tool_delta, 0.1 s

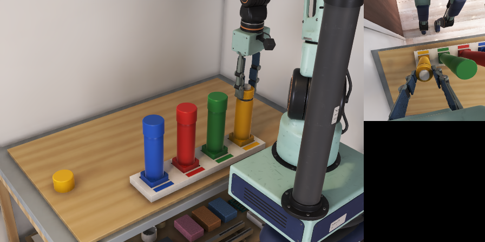R 197 646 1261, 0 100 0, -72 0 -70, 47. Base. Camera 864, 1 52 86, 100 -1 0

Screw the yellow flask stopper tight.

R500500500500500495496 B500500500
